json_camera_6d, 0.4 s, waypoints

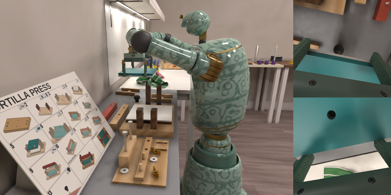R -31 -193 1387, 1 94 35, -99 -4 15, 110. L -67 -129 1179, 0 98 22, -99 -3 16, 110. Base. Camera 397, -1 -96 -29
{"right": {"position": [-0.031, -0.193, 1.387], "rotation": [-0.160, 0.345, -0.925, -0.987, -0.042, 0.155], "gripper": 0.110}, "left": {"position": [-0.067, -0.129, 1.179], "rotation": [-0.161, 0.218, -0.963, -0.987, -0.032, 0.158], "gripper": 0.110}, "base": [0.000, 0.000, 0.000]}

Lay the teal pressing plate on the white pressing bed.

{"right": {"position": [-0.031, -0.193, 1.378], "rotation": [-0.147, 0.328, -0.933, -0.989, -0.041, 0.141], "gripper": 0.110}, "left": {"position": [-0.065, -0.134, 1.186], "rotation": [-0.168, 0.237, -0.957, -0.986, -0.040, 0.163], "gripper": 0.110}, "base": [0.000, 0.000, 0.008]}
